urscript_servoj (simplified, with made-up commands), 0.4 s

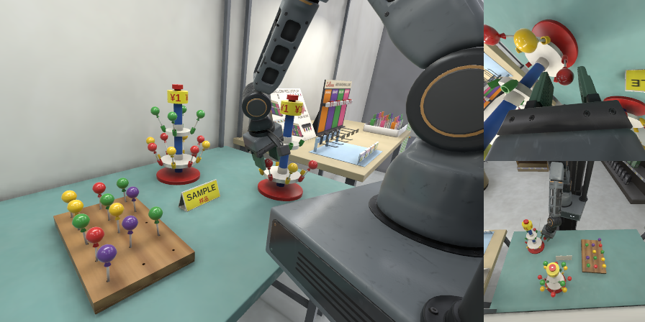R joints -9 35 119 -54 32 51, 476 -14 132, 17 -40 -90, -7 90 -42, 44. Torso joints 536. Base. Camera -72 400 365, 81 -49 -34, -49 -87 7
servoj([-0.1586, 0.6046, 2.0754, -0.9389, 0.5543, 0.8828])
rq_move(136)
set_torso([0.536])
set_base([0.000, 0.000, 0.0000])

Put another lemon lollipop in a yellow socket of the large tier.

servoj([-0.3249, 0.5538, 2.0434, -0.7649, 0.5999, 0.8552])
